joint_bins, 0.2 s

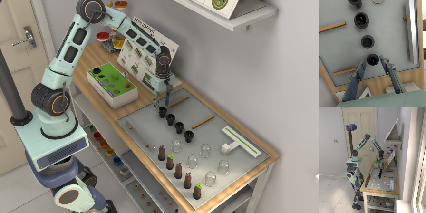R joints -17 38 -32 105 28 45 60, 509 -64 82, 0 0 -100, -100 0 0, 52. Torso joints 409. Base. Camera -151 -935 1058, 44 60 -67, 80 -60 0

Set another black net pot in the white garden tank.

130 131 130 128 130 124 126 96 128 128 128 128
